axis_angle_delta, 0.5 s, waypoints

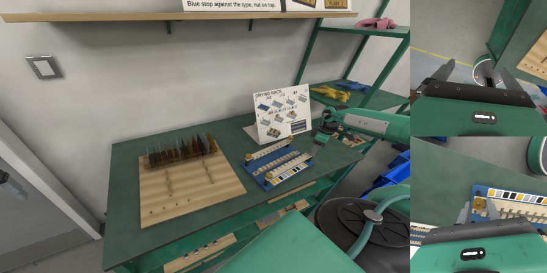R 327 -800 86, 0 1 -100, -28 96 1, 36. L 553 287 264, 0 0 -100, 0 -100 0, 110. Base. Head -32 38. Camera 127 -47 623, 67 -41 -62, -53 -85 0

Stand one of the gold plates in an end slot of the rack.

right position: 3.1 3.5 4.2; rotation: -0.04 -0.02 1.00 13.8; gripper: 2.0
left position: 0.0 0.0 0.0; rotation: -0.72 -0.69 0.00 0.1
base: 0.0 0.0 0.0
